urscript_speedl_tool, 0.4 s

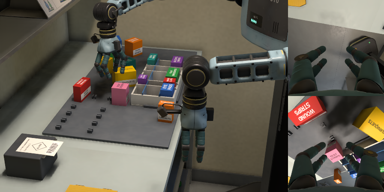R -115 694 1588, 8 99 -8, 69 0 73, 49, tips 19 -32 131, 19 32 131, -19 33 131, -19 -32 131. L 126 675 1040, 0 100 0, 6 0 100, 49, tips 19 32 131, 19 -32 131, -19 -32 131, -19 32 131. Base. Camera 810, 0 45 89, 100 0 0

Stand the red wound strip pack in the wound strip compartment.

speedl(in_tool([0.118, -0.109, -0.013, 0.22, -0.07, 1.66]), a=5) # right
rq_move(143) # right
set_thumb([0.000, 0.000, 0.000]) # right
set_index([0.000, 0.000, 0.000]) # right
set_middle([0.000, 0.000, 0.000]) # right
set_ring([0.000, 0.000, 0.000]) # right
speedl(in_tool([0.000, 0.000, 0.000, 0.00, 0.00, 0.00]), a=5) # left
rq_move(144) # left
set_thumb([0.000, 0.000, 0.000]) # left
set_index([0.000, 0.000, 0.000]) # left
set_middle([0.000, 0.000, 0.000]) # left
set_ring([0.000, 0.000, 0.000]) # left
set_base([0.000, 0.000, 0.000])
